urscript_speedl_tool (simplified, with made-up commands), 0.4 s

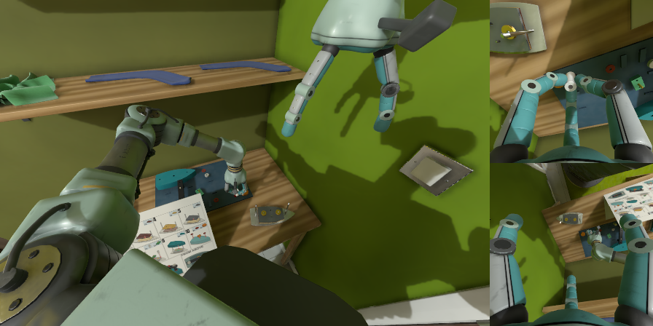R 131 128 251, 0 100 0, -91 0 42, 142, tips 0 -82 147, 71 41 147, -71 41 147. L -39 617 449, 0 100 0, -85 0 -52, 12, tips 0 14 146, 13 -8 146, -12 -7 146. Base. Camera 747, 0 70 72, 100 0 0

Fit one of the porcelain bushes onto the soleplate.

right: speedl(in_tool([0.000, 0.000, 0.000, 0.00, 0.00, 0.00]), a=5)
right: rq_move(0)
right: set_thumb([0.000, 0.000, 0.000])
right: set_index([0.000, 0.000, 0.000])
right: set_middle([0.000, 0.000, 0.000])
left: speedl(in_tool([0.182, -0.097, -0.082, 0.01, 0.00, 0.59]), a=5)
left: rq_move(255)
left: set_thumb([0.000, 0.000, 0.000])
left: set_index([0.000, 0.000, 0.000])
left: set_middle([0.000, 0.000, 0.000])
set_base([0.000, 0.000, 0.000])
